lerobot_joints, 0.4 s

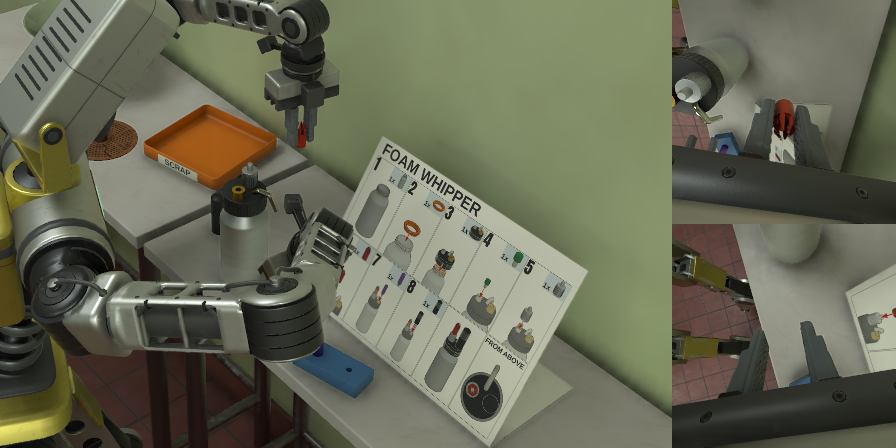R joints 116 41 -121 113 131 -50 123, 369 -60 106, -16 50 -85, 95 31 0, 32. L joints 117 33 -95 88 112 -100 -22, 458 141 243, 0 0 -100, 98 21 0, 19. Torso joints 425. Base. Camera -15 -1306 1262, 28 74 -62, 95 -31 5
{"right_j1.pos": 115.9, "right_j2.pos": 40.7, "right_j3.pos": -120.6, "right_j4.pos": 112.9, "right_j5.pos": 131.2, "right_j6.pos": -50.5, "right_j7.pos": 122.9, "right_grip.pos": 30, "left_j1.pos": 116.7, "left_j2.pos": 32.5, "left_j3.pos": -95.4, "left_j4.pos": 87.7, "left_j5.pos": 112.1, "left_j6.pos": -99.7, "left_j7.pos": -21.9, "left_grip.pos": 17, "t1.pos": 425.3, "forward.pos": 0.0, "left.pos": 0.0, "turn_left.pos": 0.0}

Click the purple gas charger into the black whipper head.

{"right_j1.pos": 118.2, "right_j2.pos": 36.1, "right_j3.pos": -121.4, "right_j4.pos": 108.3, "right_j5.pos": 126.5, "right_j6.pos": -61.2, "right_j7.pos": 115.0, "right_grip.pos": 30, "left_j1.pos": 122.4, "left_j2.pos": 35.0, "left_j3.pos": -93.4, "left_j4.pos": 102.3, "left_j5.pos": 119.4, "left_j6.pos": -99.1, "left_j7.pos": 2.1, "left_grip.pos": 9, "t1.pos": 426.1, "forward.pos": -0.1, "left.pos": -0.1, "turn_left.pos": 0.0}
